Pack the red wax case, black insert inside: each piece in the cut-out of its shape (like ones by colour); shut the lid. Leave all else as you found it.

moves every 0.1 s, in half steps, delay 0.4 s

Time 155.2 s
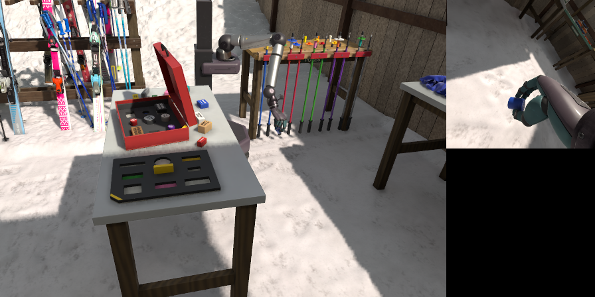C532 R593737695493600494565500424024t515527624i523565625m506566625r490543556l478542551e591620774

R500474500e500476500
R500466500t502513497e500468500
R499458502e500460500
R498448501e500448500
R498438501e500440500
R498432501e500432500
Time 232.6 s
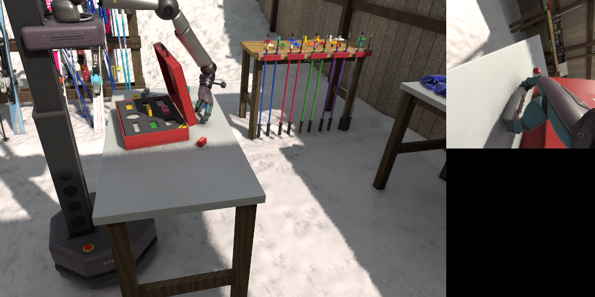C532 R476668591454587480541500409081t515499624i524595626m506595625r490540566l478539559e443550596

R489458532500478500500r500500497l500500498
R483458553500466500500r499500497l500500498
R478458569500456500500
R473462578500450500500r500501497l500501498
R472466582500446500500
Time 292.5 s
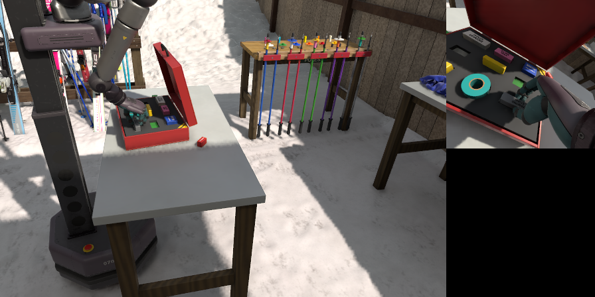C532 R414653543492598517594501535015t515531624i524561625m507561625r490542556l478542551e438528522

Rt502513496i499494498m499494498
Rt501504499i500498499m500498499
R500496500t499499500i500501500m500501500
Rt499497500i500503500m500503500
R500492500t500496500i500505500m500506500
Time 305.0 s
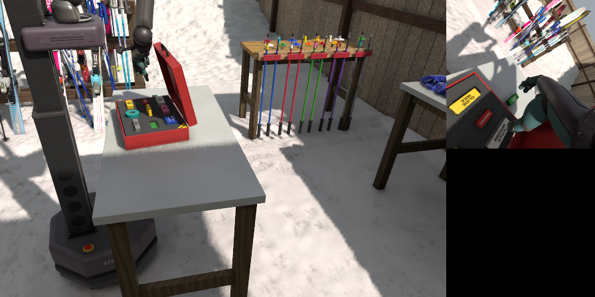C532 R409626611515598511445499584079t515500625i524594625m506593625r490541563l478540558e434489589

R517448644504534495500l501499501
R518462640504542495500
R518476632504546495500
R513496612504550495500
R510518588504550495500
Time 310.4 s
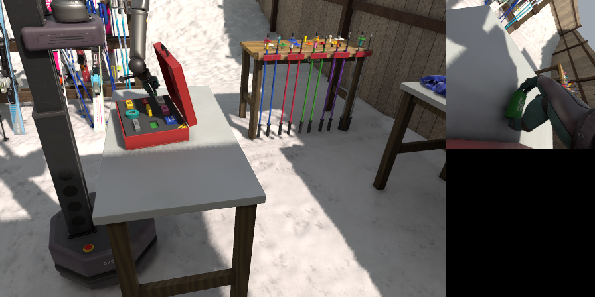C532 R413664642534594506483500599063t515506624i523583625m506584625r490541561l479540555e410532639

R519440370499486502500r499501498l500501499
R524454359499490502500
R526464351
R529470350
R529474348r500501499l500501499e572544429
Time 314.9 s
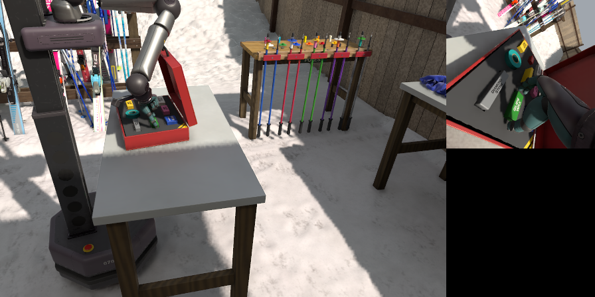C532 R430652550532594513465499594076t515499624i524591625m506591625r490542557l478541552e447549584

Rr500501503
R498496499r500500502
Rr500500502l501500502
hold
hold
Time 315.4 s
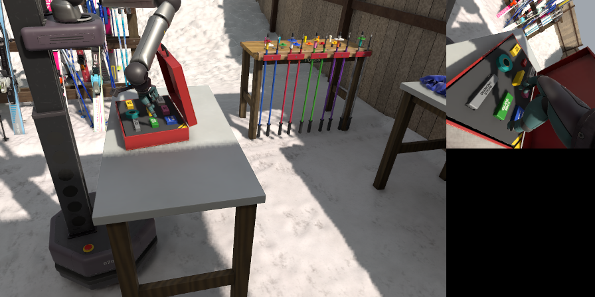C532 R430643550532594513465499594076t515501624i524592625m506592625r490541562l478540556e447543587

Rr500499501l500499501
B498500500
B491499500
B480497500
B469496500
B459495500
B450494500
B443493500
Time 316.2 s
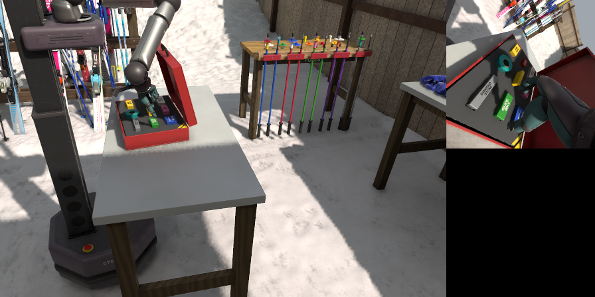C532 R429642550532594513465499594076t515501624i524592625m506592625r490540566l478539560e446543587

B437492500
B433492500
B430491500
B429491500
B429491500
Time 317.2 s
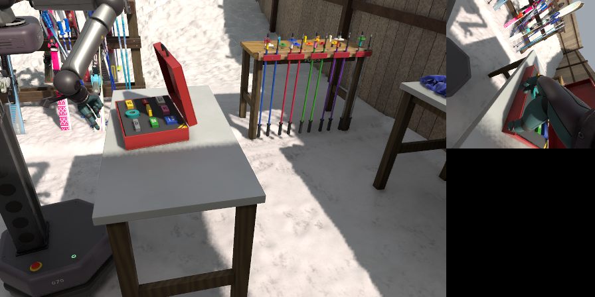C532 R378642521532594513465499594076t515501624i524592625m506592625r490540566l478539560e395543558

B465495500
B475497500
B486498500
hold
hold
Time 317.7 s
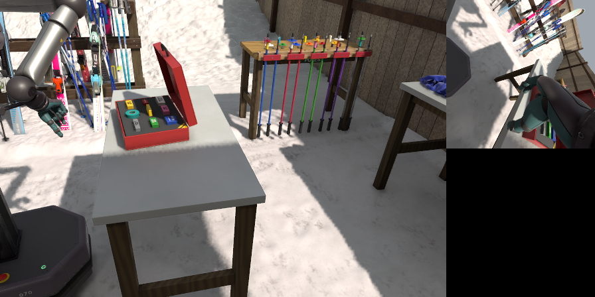C532 R352642507532594513465499594076t515501624i524592625m506592625r490540566l478539560e370543544

hold
hold
hold
R496484499t500505500i500495500m500495500
R501468502500502500500t500512500i500488500m500488500
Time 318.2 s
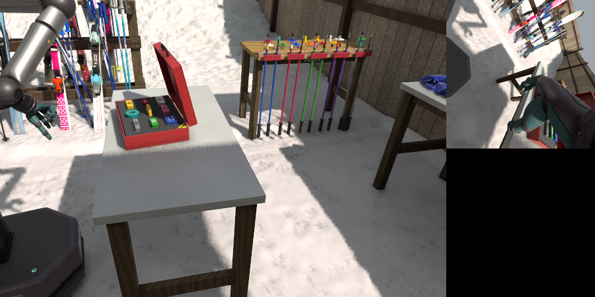C532 R347642504532594513465499594076t515501624i524592625m506592625r490540566l478539560e364543541

R514448510500508500500t500512500i500488500m500488500
R529434523499516502500t500511500i500488500m500488500
R550416537501528502500t500510500i500488500m500488500
R568404553501540502500t500510500i500488500m500488500e478386556
R582396563501548502500t500509500i500495500m500495500e464374567
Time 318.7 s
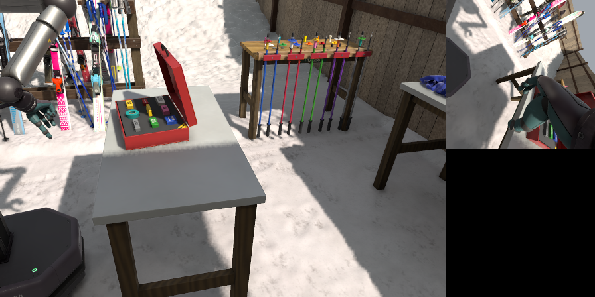C532 R347641504532594513465499594072t515503624i524590625m506590625r490540566l478539560e364542541

R588392569503552505500t500504500i500498500m500498500e451368575
R592392572503552505500t500503499i500496499m500497499l501501499
R593394573503554505500t500503500i500497500m500497500l501500500
R593396573503554503500t500505499i500497499m500497499l500500499
R595396573503554503500t500502500i500500501m500500501l500500501
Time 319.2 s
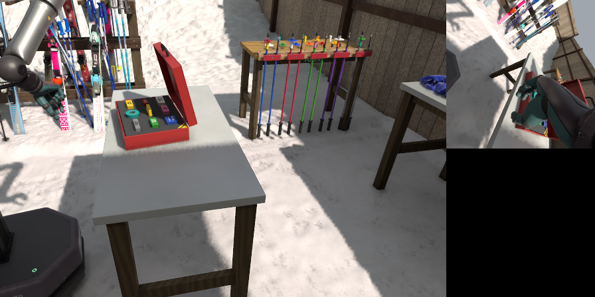C532 R356626510533594507483499598033t515521624i524569626m506570625r490540566l478539560e361525549

R595396573505554504500t500504499i500498499m500498499l500500499e401392561
R597396574507554504500t500498500i500501500m500501500l501500500e397404555
R599398575509554505500t500499501i500501500e399416546
R601398575510552507500m500501501e406426535
R602404578514550508500e422440523
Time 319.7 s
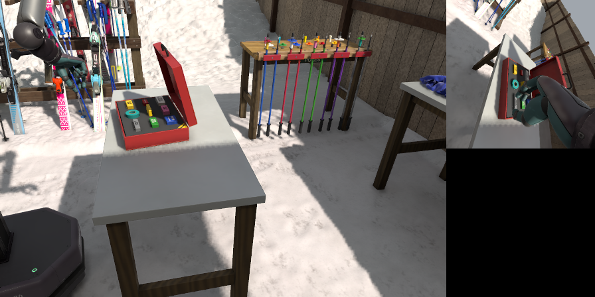C532 R374606524530595497517498599025t515527624i524566625m506567625r490540566l479539559e348500563

R606412581519546512500e444458515
R610428588524544511500
R612442595526544512500
R612458601524546509500
R613470606523546507500
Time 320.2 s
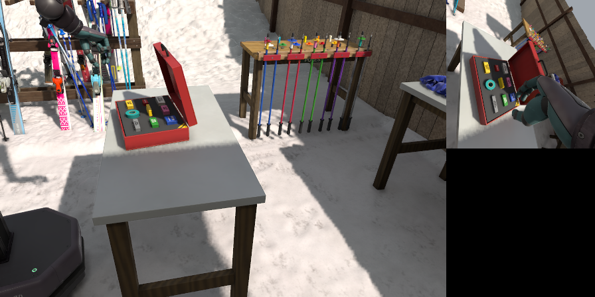C532 R393587538524597492549495587027t515526625i524568625m506568625r490540566l479539559e330484571

R613480608520546504500e501534532
R612486609516544501500
R610494609513544499500
R605500605511542499500
R589508588509536498500
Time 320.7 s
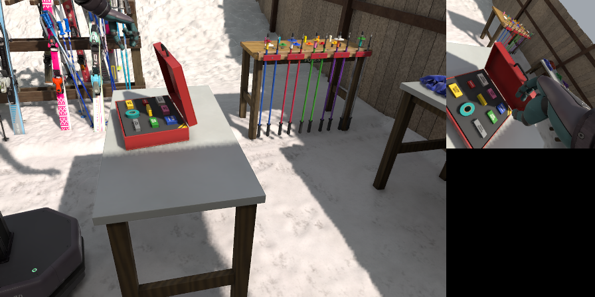C532 R412577554516599500571488570026t515526625i524568625m506567625r490540566l479539559e325482573

R571516571509528498500
R546526542505520497500
R526532524
R512526510e509530511
hold
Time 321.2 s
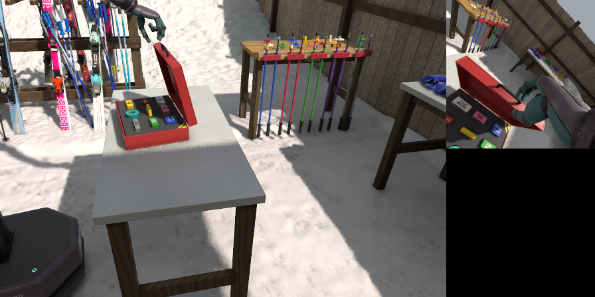C532 R434576576515599505588484544026t515526625i524568625m506567625r490540566l479539559e327490579

hold
R499502498502500501500
hold
hold
R499512498t500501500i500499500m500499500
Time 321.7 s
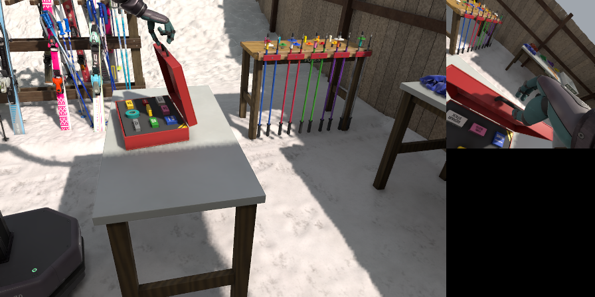C532 R441580582516598506592482536026t515526625i524568625m506567625r490540566l479539559e330497581

R499526498
R499538498
R499540496
R499528496
hold
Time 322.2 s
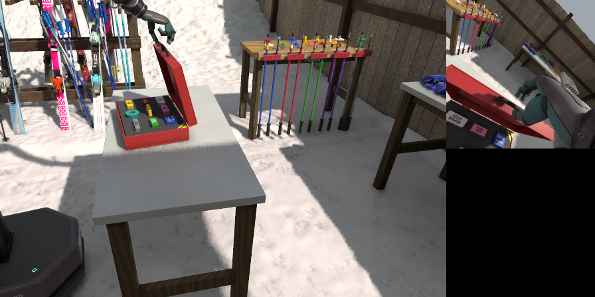C532 R441581582516598507592482535026t515526625i524567625m506567625r490540566l479539559e330497581

hold
hold
R499500498
hold
Rt500506500i500495500m500495500
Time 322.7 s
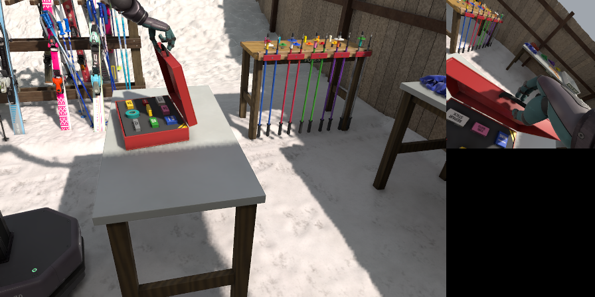C532 R441587582516598507592482536025t515527625i524567625m506566625r490540566l479539559e332500581

hold
Rt500506500i500495500m500495500
Rt500506500i500495500m500494500
Rt500505500i500495500m500495500
Rt500506500i500495500m500494500
Rt500506500i500494500m500494500
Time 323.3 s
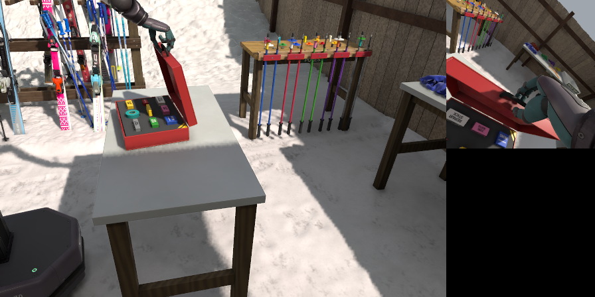C532 R441588582516598507592482536016t515532625i524563625m506562626r490540566l479539559e332501582

Rt500506500i500495500m500494500
R495500494i500494500
R476504489501500496500t500505498i499499499m500499499
R454510480502500492500t501510496i498496498m500498498r500501498l500501498
R420522468506500487500t501515494i498494496m500496496r500500497l500500497e452500536
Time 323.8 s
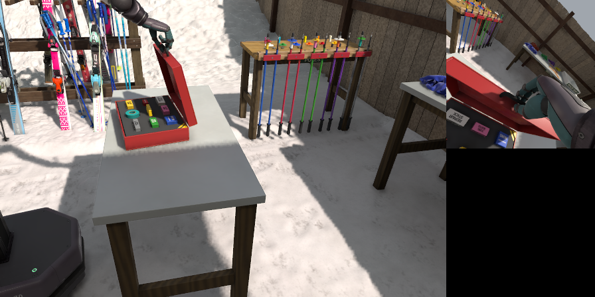C532 R441588582516598507592482536000t515539625i524555626m506554626r490540566l479539559e332501582

R396532457507500483500t501512495i498493497e439520553
R379546450508500479500i499492497m499495497r500500497l501500497e431544565
R375554449509500478500t501512495i499494498r500500497e432568568
R380564449509500476500l501501498e437590567
R385572450509500476500r500500497l500500498e445608559
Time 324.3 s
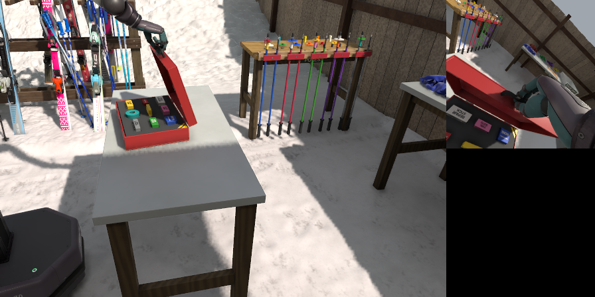C532 R434590580520598508591478535000t515544624i523554625m506551624r490540564l479539557e329499583

R391582452509500476500l500500498e455622549
R397592454509500476500r500501497l500500498e459634540
R402600457509500476500l500501498
R410608459507500475500
R419614462509502476500r499501499e474646505
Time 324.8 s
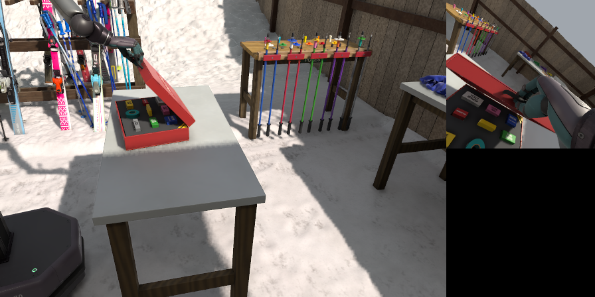C532 R412602572533593514587464534000t515545623i524553625m505551624r490540560l479540554e316512596

R426620466509502476500r499501499l500501499
R436624469509502476500
R446622472509500478500r500501499e503620474
R459608478507500481500e526590466
R470590481506500485500r500502499e544560465
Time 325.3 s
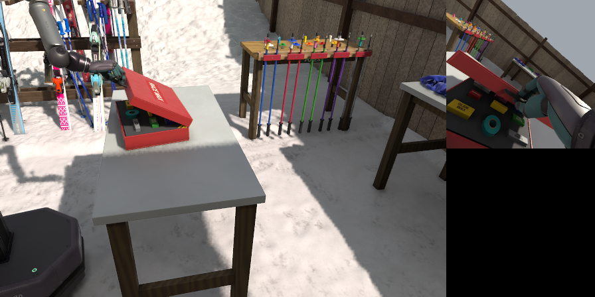C532 R395621565547586519580449531000t515545623i524553625m505551624r490541557l479541552e310537601

R479568486505502489500e547538468
R486550490505502491500e541526472
R490534493e533516478
R493524496501500496500e530508482
R495518496e530502484
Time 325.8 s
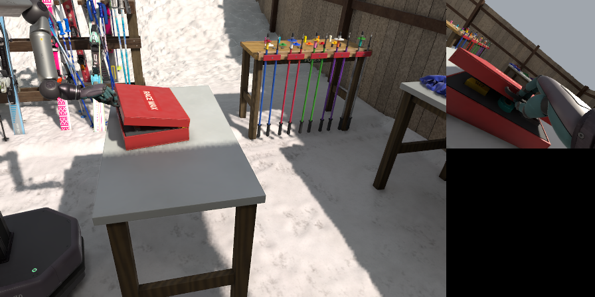C532 R387642562558578523573438528000t515545623i524553625m505551624r490543556l478541551e311559597

R497514497501498498500e529498486
R497512497
R497512497502500499500
R497512497502500499500e513508489
R497510497501500498500e518504487
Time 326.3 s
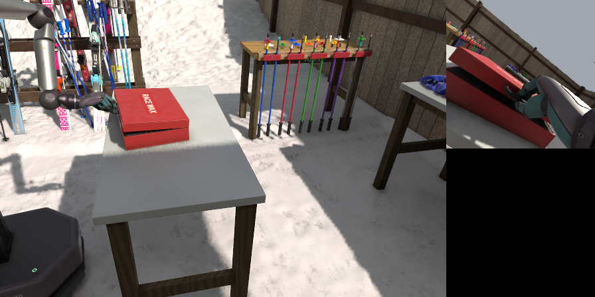C532 R385649561561575523571434527000t515545623i524553625m505551624r490543556l478541551e317562593

R497510497501500498500e523504484
R497512497501500496500e525500484
R497512497
R497512497
hold
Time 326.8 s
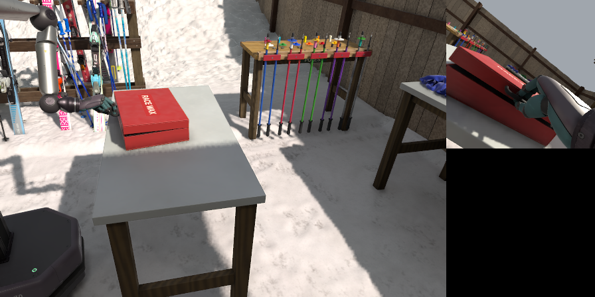C532 R385652561562575524570433527000t515545623i524553625m505551624r490543556l478541551e321563590

hold
hold
hold
Rt500509497i499496499m500497499
R497496497t500503499i500499500m500499500
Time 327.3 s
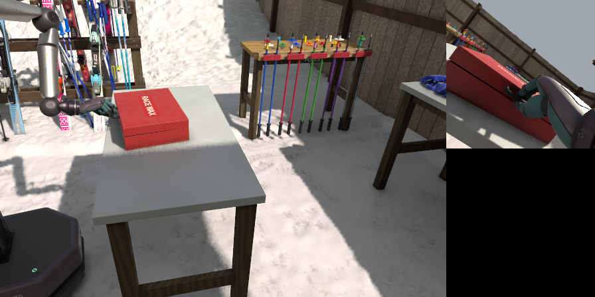C532 R385654561563574524569432526000t515545623i524553625m505551624r490543556l478541551e324564588

R495494496t500499500i500501500m500501500
Rt500497500i500503500m500503500
R493490496t500495500i500505500m500505500
R490488493t500487500i500512500m500511500r500498504l500500503
R482478491t500486500i500508500m500512501r500499503l500499503
R474472488m501511500r500498507l501498506
R470466487t500496500m501503501r500499504l500499504
R468464487t500501500r500500504l500500503
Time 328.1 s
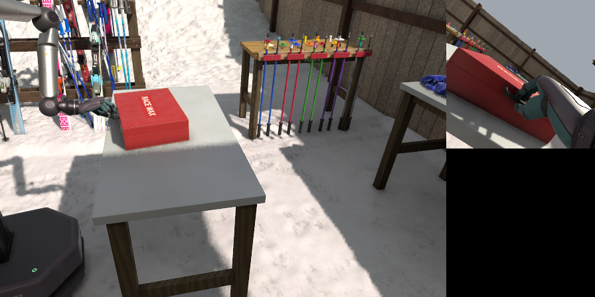C532 R384653561563574524569432526002t515539624i524558625m506556625r490543556l478541551e324564588

R476472489r500500502l500500502
Rr500500502
Rm500499500
Rr500500502l500500501
Rr500499501
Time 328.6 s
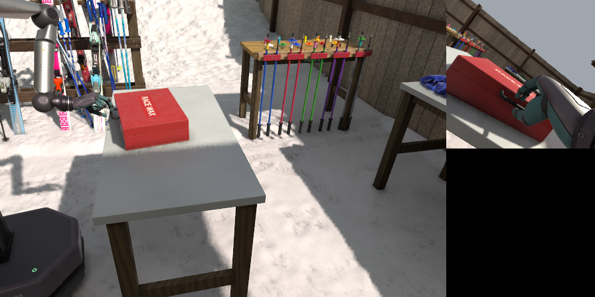C532 R380648559563574524569432526021t515528624i524565625m506565625r490541563l478540557e323562590

Rr500499501
R499496498t500493500i500506500m500507500
R497482495t500482500i500518500m500518500l501499501
R493462494t500471500i500529500m500527500
R490436493t500468500i499532500m500533500
R486414492t500476499i499522499m500526499
R484402491t500485498e489434524
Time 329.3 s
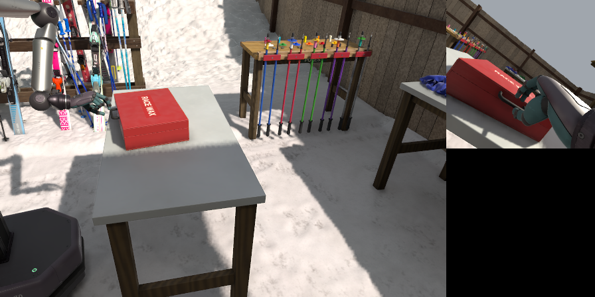C532 R378647558563574524569432526026t515526624i524567625m506568625r490540566l478540559e323561590

R484398489i500504498
R486410492
R488426492
R493452494
hold
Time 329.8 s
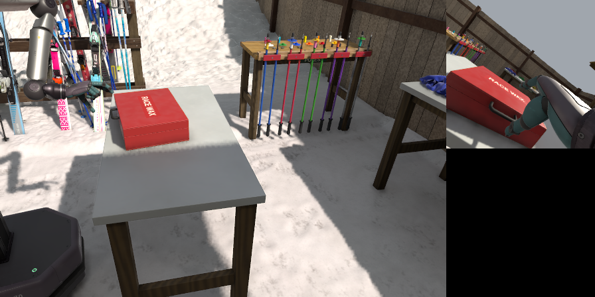C532 R376634557563574524569432526096t515489623i523600626m507606625r490540566l479539560e323552593

R499488498
hold
hold
hold
hold
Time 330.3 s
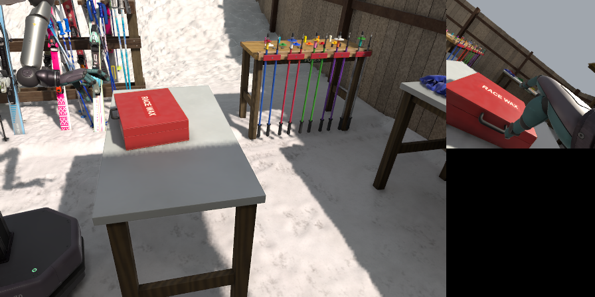C532 R375622556563574524569432526096t515488623i523601626m507606625r490540566l479539560e321543596

hold
hold
hold
hold
hold
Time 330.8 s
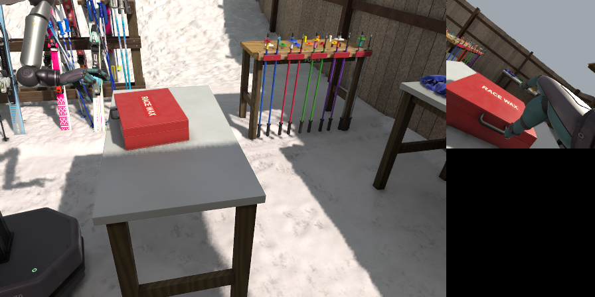C532 R375622557563574524569432526096t515488623i523601626m507606625r490540566l479539560e321543596

hold
hold
hold
hold
hold
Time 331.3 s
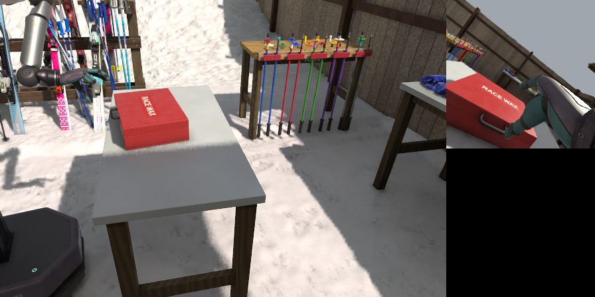C532 R375622557563574524569432526096t515488623i523601626m507606625r490540566l479539560e321543596

done
